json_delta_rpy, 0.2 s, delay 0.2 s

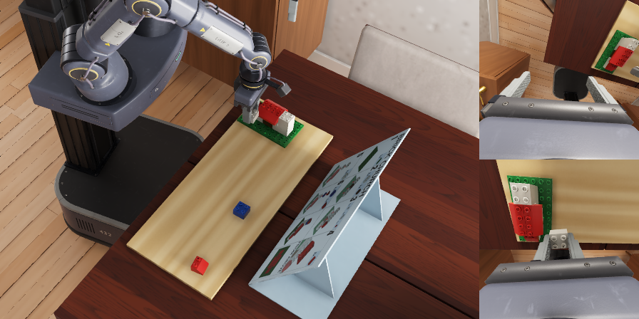R 457 -92 102, 0 0 -100, -11 -99 0, 31. L 478 204 247, 0 0 -100, 0 -100 0, 110. Base. Camera 797 -1137 1391, -20 56 -81, 93 36 3

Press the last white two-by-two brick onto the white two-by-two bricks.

{"right": {"position": {"x": 27.2, "y": 15.7, "z": -0.9}, "rotation": {"roll": -0.2, "pitch": -0.3, "yaw": -2.4}, "grip": 0.00}}
